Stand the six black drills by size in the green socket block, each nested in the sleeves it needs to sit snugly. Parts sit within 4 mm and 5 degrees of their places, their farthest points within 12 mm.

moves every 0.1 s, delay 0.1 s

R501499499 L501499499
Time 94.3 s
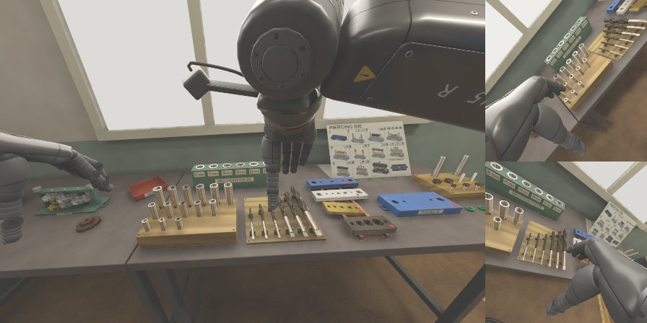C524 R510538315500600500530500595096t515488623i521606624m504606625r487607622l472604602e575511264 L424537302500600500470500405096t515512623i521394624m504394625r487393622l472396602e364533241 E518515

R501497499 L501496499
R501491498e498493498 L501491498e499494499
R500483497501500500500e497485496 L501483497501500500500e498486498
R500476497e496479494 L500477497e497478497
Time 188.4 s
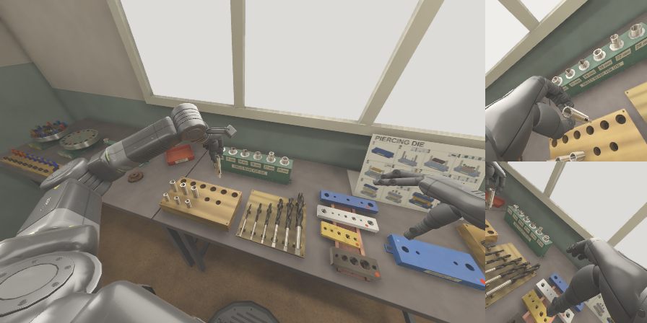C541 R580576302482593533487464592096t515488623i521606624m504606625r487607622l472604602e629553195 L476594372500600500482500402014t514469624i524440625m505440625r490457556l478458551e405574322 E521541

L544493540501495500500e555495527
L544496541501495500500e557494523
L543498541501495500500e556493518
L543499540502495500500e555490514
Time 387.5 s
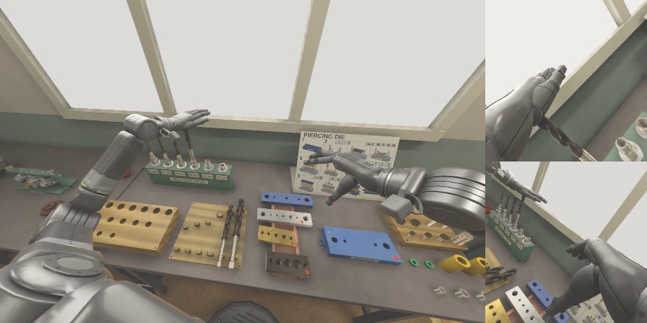C541 R547579324465587534468455584096t515488623i521606624m504606625r487607622l472604602e629557235 L449590397525586543453550427030t556396574i527356597m504347602r483355598l460378586e390595299 E521541

L501543503
L501539502
L501532502
L501525501
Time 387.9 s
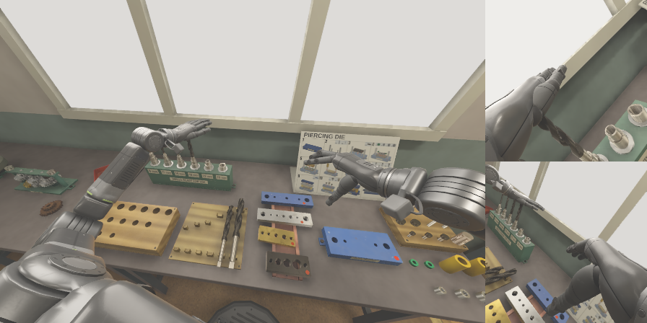C541 R547579324465587533468455584096t515488623i521606624m504606625r487607622l472604602e629557234 L449600397525587543453550427030t556396574i527356597m504347602r483355598l460378586e391599296 E521541

hold
L501516501
hold
hold
L502510500
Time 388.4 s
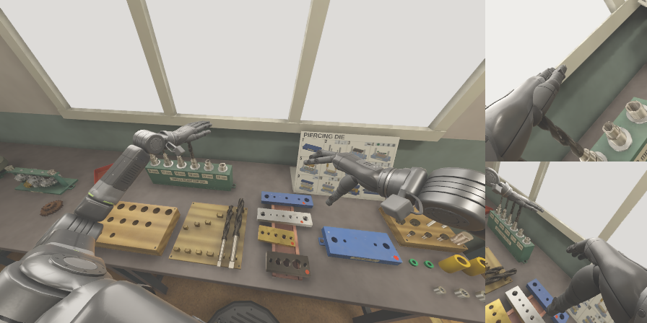C541 R547579324465587534468455584096t515488623i521606624m504606625r487607622l472604602e629557235 L449601397525587543453550427030t556396574i527356597m504347602r483356598l460378586e390599296 E521541

L502503499
L502491499
L503478497
L507466485
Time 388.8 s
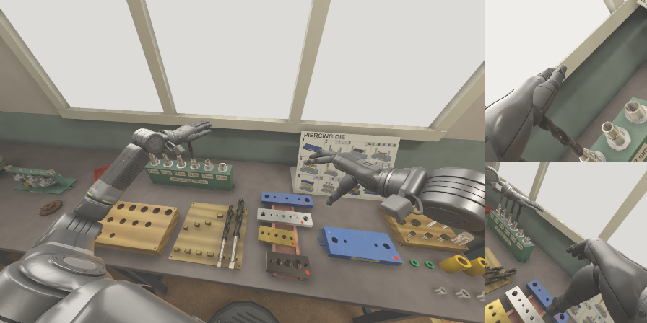C541 R547579324465588533468455584096t515488623i521606624m504606625r487607622l472604602e629557233 L449599396525587542453549426030t556396574i527356597m504347602r483356598l460378586e390597296 E521541

L513463472e494494498
L517472461e494499492
L519484459
L515492468
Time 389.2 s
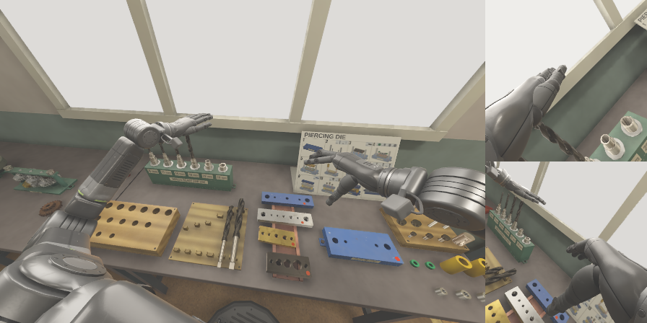C541 R547579324465588533468455584096t515488623i521606624m504606625r487607622l472604602e629557234 L454587385526587542454550427030t556396574i527356597m504347602r483355598l460378586e388596293 E521541

L510496480
L505498490
hold
hold
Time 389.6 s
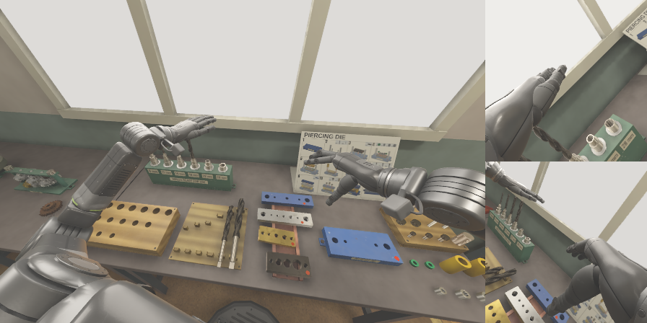C541 R547579324465588533468455584096t515488623i521606624m504606625r487607622l472604602e629557234 L458586377526587542454550427030t556396574i527356597m504347602r483355598l460378586e387597291 E521541

hold
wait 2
Lt510508505i500505506m500502503r500501501
Lt523533520i499512512m501513511r501525518l501508507
Lt514562538i498527522m501525518r503570520l506540519
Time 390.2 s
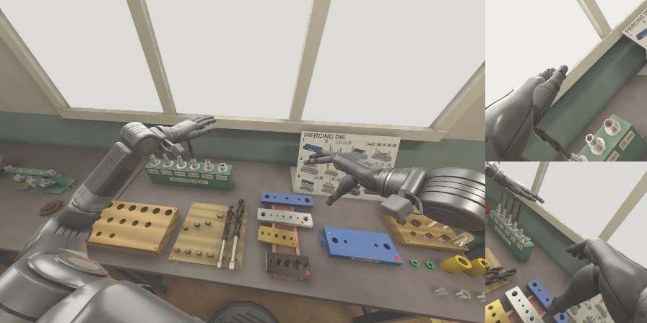C541 R547579324465588533468455584096t515488623i521606624m504606625r487607622l472604602e629557234 L458586377526587542453550427034t566405580i526361602m505350606r483361603l460379587e387597292 E521541

Lt481585545i498528520m502539519r506597486l515574502
Lt442587531i499520513m501534512r506577452l517572469
Lt449557514i499513507r504535450l507544458
Lt465531499i499508503l506512473
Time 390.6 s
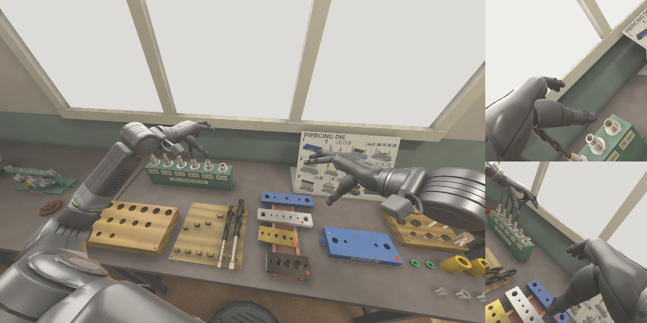C541 R547579324465588533468455584096t515488623i521606624m504606625r487607622l472604602e629557234 L458586377526587542453550427096t529501626i524389622m506391625r489460574l475462570e387597291 E521541

Lt486511497r501500492l504500493
L501500499t493504498i500504501m500502500l501499496
L502504495500502500500t497501500r500500499l501499496
L504509490500504500500t499495501i500506501m500503500
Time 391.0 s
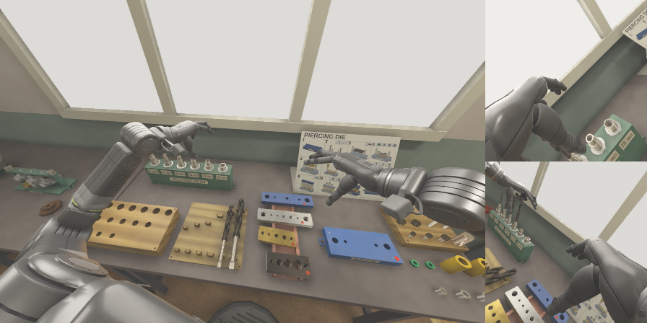C541 R547579324465588533468455584096t515488623i521606624m504606625r487607622l472604602e629557234 L458587377527587542453550427096t516511623i524395624m506394625r490460566l478461561e387597291 E521541

L506518481500509499500t499494501i500505501m500501500
L509527474500514499500t500489503i500506502m500504501r500500499l500500499
L510532470500517499500t500497500i500504500m500503500r499500500l501500500
L511532470500519500500t500496500i500505500m500508500
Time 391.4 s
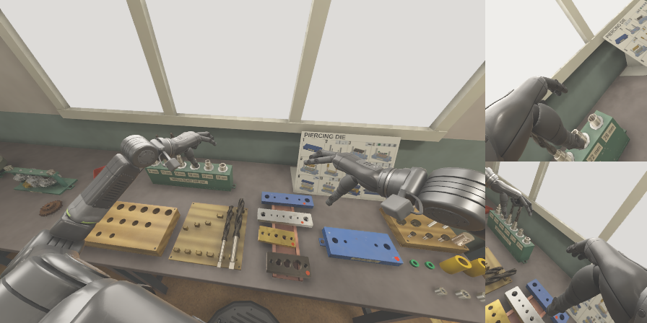C541 R547579324465588533468455584096t515488623i521606624m504606625r487607622l472604602e629557234 L461597368534586537442550436087t515503625i524402626m506398625r490460566l479461559e385600282 E521541

L511531471500520500500t500500499m500511500e495505478
L510530473500521499500t500496499i500505500m500512500
L509529474500521499500i500505500m500505500r501500500
L509529474501521499500t500494500i500507500m500505500
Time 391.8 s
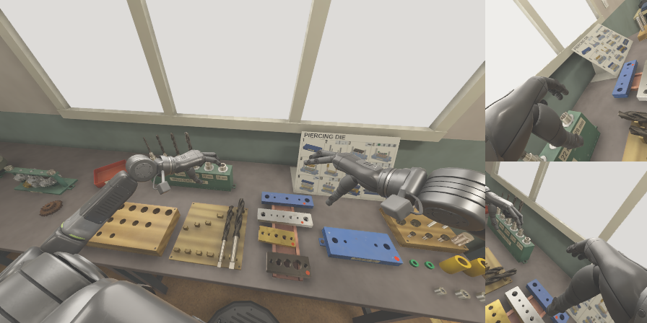C541 R547579324465588533468455584096t515488623i521606624m504606625r487607622l472604602e629557234 L465609356544586526427551455075t515499624i524408625m506410625r490460566l479461560e383603274 E521541

L510528475501520499500t500494500i500505500m500505500
L510528475500520500500t500492500i500507500m500508500
L510528475500521500500t500489500m500505500
L510529474500521500500t500494500i500507500m500507500
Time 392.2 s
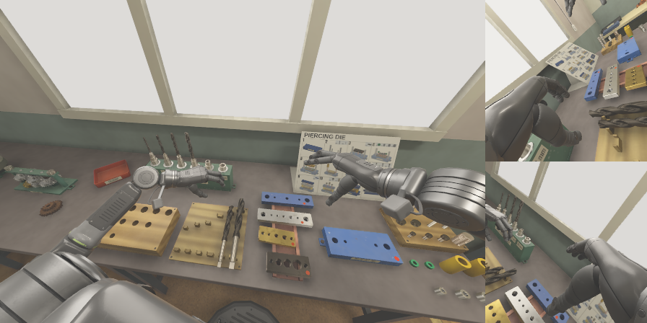C541 R547579324465588533468455584096t515488623i521606624m504606625r487607622l472604602e629557234 L469621346550586513418552477059t515491624i524416625m506417625r491460566l479461560e386607272 E521541

L511530473500521499500t500491500i500505500
L511532471500520500500t500495500i500507500m500507500
L511532471500518500500t500490500i500510500m500510500
L511531471500517500500t500491500i500511500m500507500
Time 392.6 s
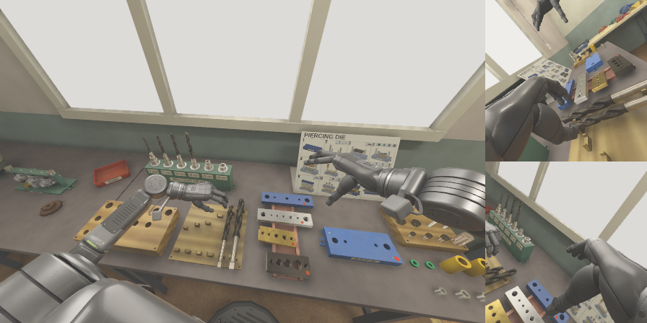C541 R547579324465588533468455584096t515488623i521606624m504606625r487607622l472604602e629557234 L474634334552585499415552501042t515482624i524424625m506425625r491460566l479461560e390611271 E521541

L509524478500512499500t500497500i500505500m500505500
L506516486500507500500t500497500i500504500m500504500
L503507493500503500500m500502500
Lt500489498i499506499m500505498r499500498l500500498
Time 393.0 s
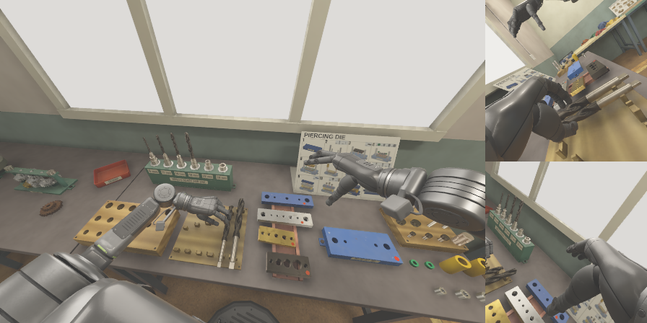C541 R547579324465588533468455584096t515488623i521606624m504606625r487607622l472604602e629557234 L476641327553585493416553511030t515477624i524431625m506431625r491460566l479461560e393614270 E521541

Lt499500500i500501500m500501500r499500500l499500500
Lt500493498i500504499m500505499r500500499l500500499
Lt500503501i501498501m500499501r500500501l500500501
hold
L500500500
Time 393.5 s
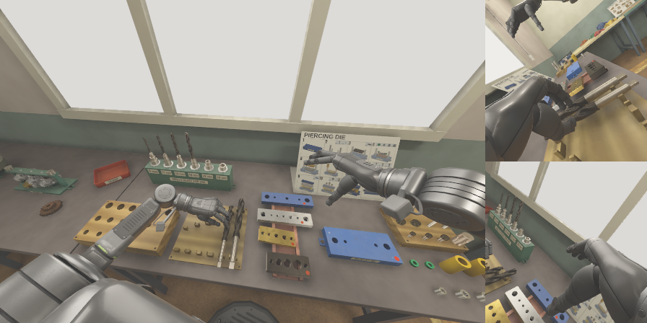C541 R547579324465588533468455584096t515488623i521606624m504606625r487607622l472604602e629557234 L476641327553585493416553511025t515474624i524433626m506433625r490460566l479461559e393614270 E521541

L500500501i500499500
hold
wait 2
L502502499
L504506499
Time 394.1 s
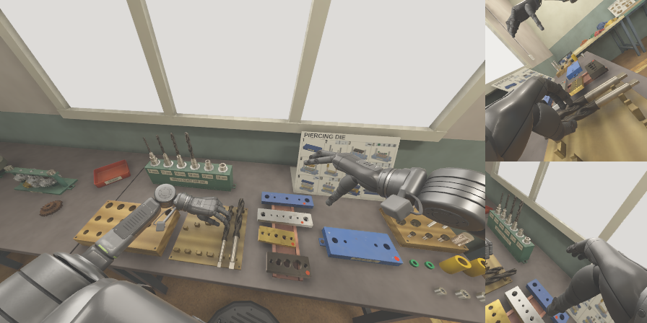C541 R547579324465588533468455584096t515488623i521606624m504606625r487607622l472604602e629557234 L476641327553585493416553511027t515474625i524432626m506432625r490460566l479461560e393614271 E521541

L507511498
L509514498
L508513498
L506508499t500496500i500504500m500503500
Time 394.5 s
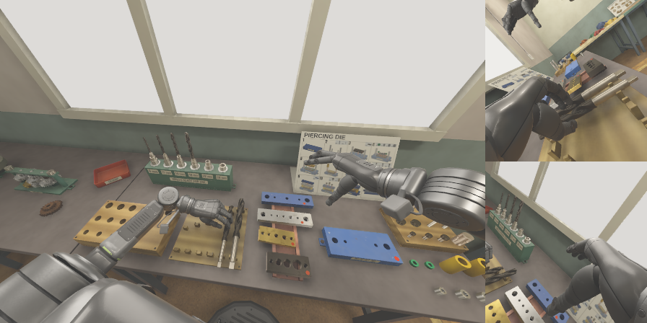C541 R547579324465588533468455584096t515488623i521606624m504606625r487607622l472604602e629557234 L479646327553585493416553511027t515474625i524432626m506432625r490460566l479461560e396616270 E521541

L504504499t500494500i500506500m500505500
L502502500i500506500
Lt500495500i500506500m500505500
Lt500501500i500501500m500505500
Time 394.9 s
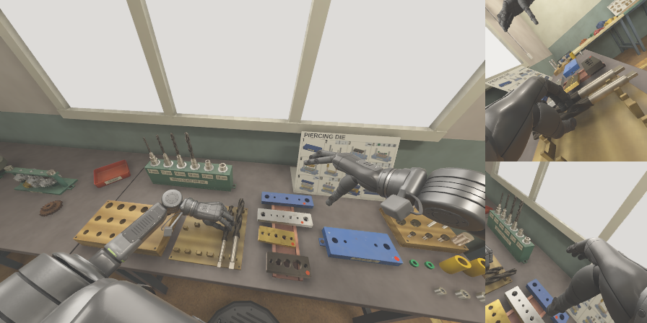C541 R547579324465588533468455584096t515488623i521606624m504606625r487607622l472604602e629557234 L480648326553585493416553511018t515470625i524437626m506437626r490460566l479461560e397617270 E521541

Lt500493498i499504499m500503499
Lt501483494i498509496m500506496r500500498l500499498
Lt503473490i498514495m500510494r500500497l501500497
Lt503473489m500512494l501500497
Li498514495r500500497l501499497
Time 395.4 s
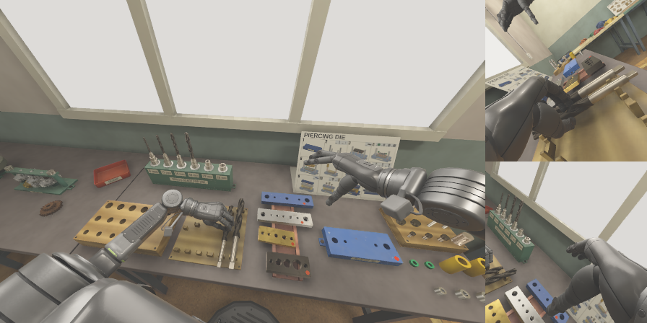C541 R547579324465588533468455584096t515488623i521606624m504606625r487607622l472604602e629557234 L480648326553585493416553511015t515469624i524439625m506438625r490460564l479461557e396617270 E521541

L500495500r500500497l501499498
L500489499t502474490l500500498
L499477501504499500500r500500497l500500498
L497463503510498500500
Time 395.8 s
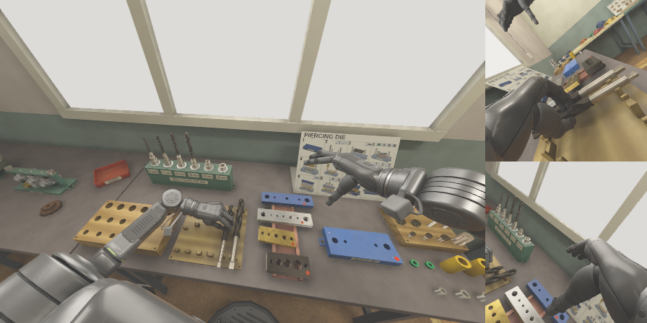C541 R547579324465588533468455584096t515488623i521606624m504606625r487607622l472604602e629557234 L480646326552585493416553511015t515469624i524439625m507439624r490460561l479460555e395616270 E521541

L494455507515498500500t503473489r500499497l500499498
L490453512518498500500
L488458516519497501500
L486463519520497501500r500499498l500499498
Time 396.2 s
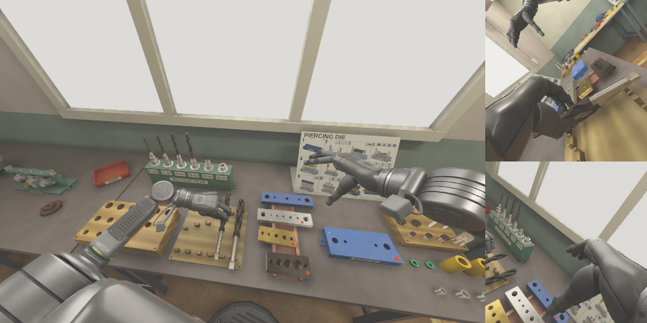C541 R547579324465588533468455584096t515488623i521606624m504606625r487607622l472604602e629557234 L477629331552584513415549519015t515469624i524439625m507439624r490459558l478459553e390611270 E521541

L486467519520497500500
L487469519520497500500
L487471518520497500500r499498499
L487472518520497501500
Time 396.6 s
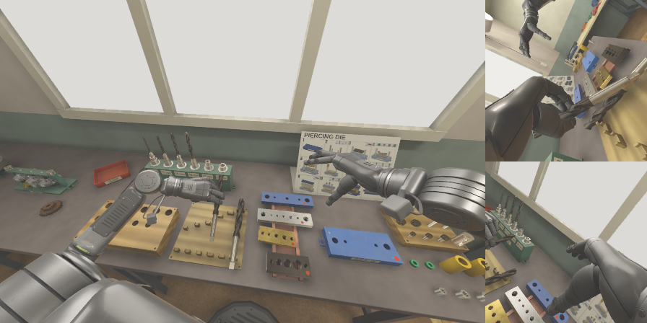C541 R547579324465588533468455584096t515488623i521606624m504606625r487607622l472604602e629557234 L472617340550578538414542528015t515469624i525439625m507439624r490458556l478458551e388609269 E521541

L487473518520497501500
L488473517520497500500
L489473518521497500500
L489474518520497500500
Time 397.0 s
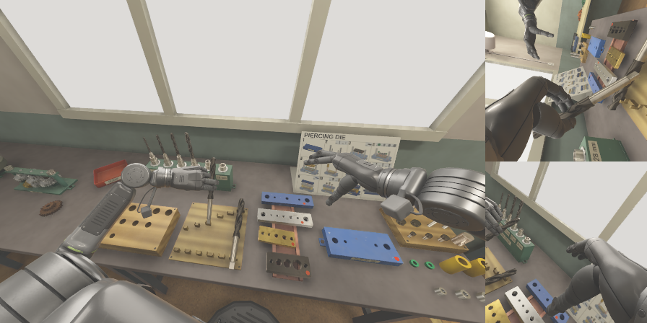C541 R547579324465588533468455584096t515488623i521606624m504606625r487607622l472604602e629557234 L466606348548564560412533535015t516469624i525439625m507439624r490457556l478458551e388610269 E521541

L489474519520497501500
L488473520520497501500
L489473521521497501500
L489475522520497500500
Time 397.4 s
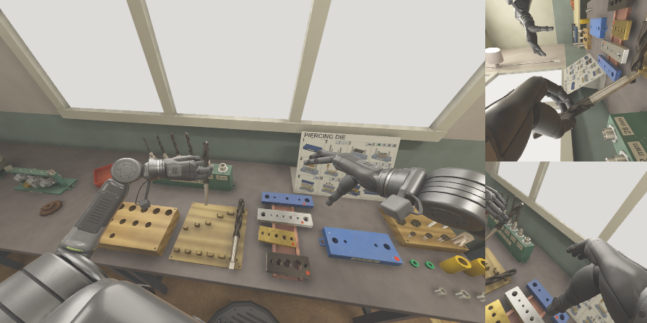C541 R547579324465588533468455584096t515488623i521606624m504606625r487607622l472604602e629557234 L462595357545545577411521539015t516469624i525439625m507439624r490457556l478458551e390612270 E521541

L489475525520497500500
L489474528521497500500
L491475533521497501500
L494479539520497501500
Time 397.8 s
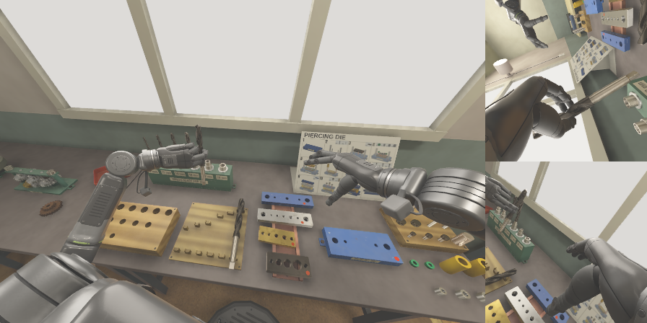C541 R547579324465588533468455584096t515488623i521606624m504606625r487607622l472604602e629557234 L457585368541522588409510540015t516469624i525439625m507438624r490457556l478458551e395614276 E521541

L498486541517497500500
L502494538514498500500
L504501529509498500500
L504505518
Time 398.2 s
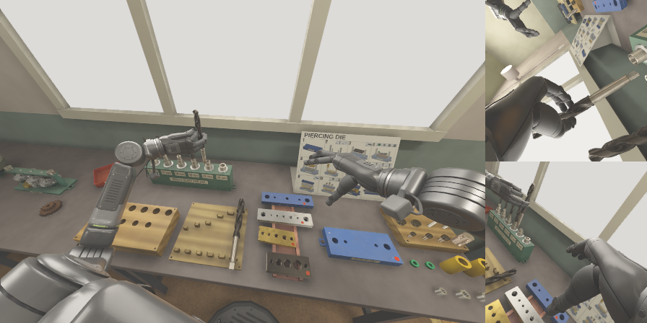C541 R547580324465588533468456584096t515488623i521606624m504606625r487607622l472604602e629557233 L456580384538502592408501538015t516469624i525439625m507438624r490457556l478458551e402615286 E521541

L502505508
L501502501
hold
hold
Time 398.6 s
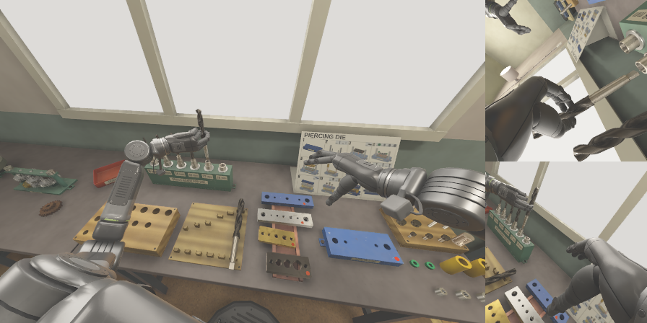C541 R547580324465588533468456584096t515488623i521606624m504606625r487607622l472604602e629557233 L457582388538500593407500538015t516469624i525439625m507438624r490457556l478458551e403615287 E521541

hold
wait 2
L500497498e496498500
hold
hold
